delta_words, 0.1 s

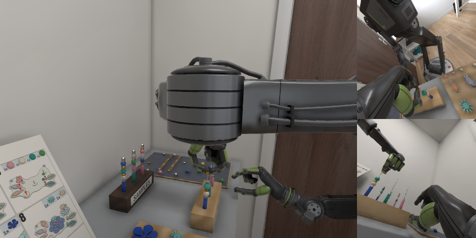R 200 345 647, -94 26 20, -21 -95 23, 15, tips 15 26 125, 15 68 125, 7 43 74, -10 40 66, -22 39 60. L 85 255 525, 0 100 -1, -99 0 13, 1, tips 17 -34 107, 19 -56 109, 6 -45 64, -10 -42 58, -22 -41 52. Base. Camera 404, 1 21 98, 100 -3 0

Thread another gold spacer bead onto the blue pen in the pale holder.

R right 0 close 1t500500500i500501501r500500500l500500500 L down 6 away 1 close 1t500497497i501505497m500500500r500500500l501501501 B500500500
